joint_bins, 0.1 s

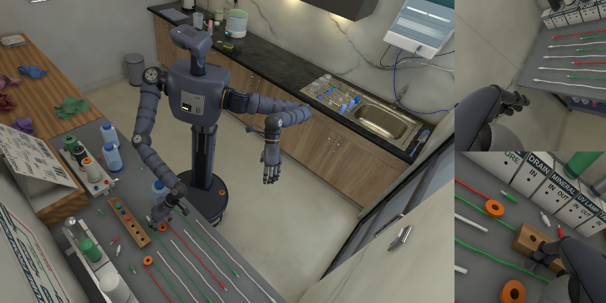R joints 59 -6 -84 54 24 -88 105, 601 29 897, 0 0 -100, 78 -63 0, 56, tips 15 11 125, 24 83 125, 6 82 125, -10 40 66, -22 39 60. L joints 107 107 -85 137 74 -84 49, 360 429 1211, 0 0 -100, -94 -34 0, 96, tips 15 12 123, 21 -106 124, 4 -106 125, -13 -107 122, -28 -104 102. Torso joints 827. Base. Camera 1092 370 2079, -67 -11 -74, -27 96 11

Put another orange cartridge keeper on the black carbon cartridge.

126 128 128 126 127 130 128 150 128 128 128 128 128 128 128 128 128 128 128 128 128 128 128 128 128 128 128 128 128 128 255 128 128 128 128 128 128 128 128 128 128 128 128 128 128 128 128 128 128 128
